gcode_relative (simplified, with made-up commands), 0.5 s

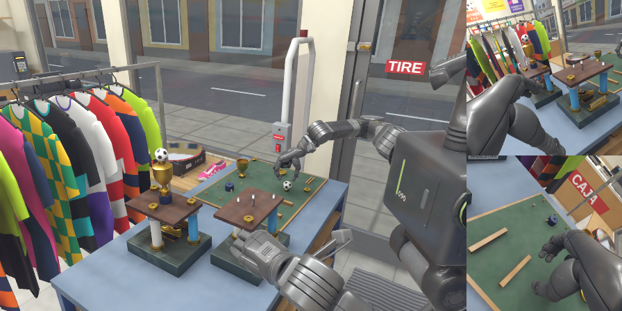R 313 -413 1022, 0 0 -100, 95 -32 0, 38, tips 15 20 124, 23 74 125, 6 74 125, -10 40 66, -22 39 60. L 474 173 1139, -10 -56 -82, -64 67 -38, 96, tips 15 12 123, 21 -106 124, 4 -106 125, -13 -107 122, -28 -104 102. Base. Camera 563 691 1606, -3 -91 -40, -100 3 0

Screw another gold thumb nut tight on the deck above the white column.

T1 G91 G1 X-84.7 Y-57.5 Z-35.6 A0.0 B-0.1 C14.8 S38.4
T2 G91 G1 X-1.0 Y0.3 Z0.4
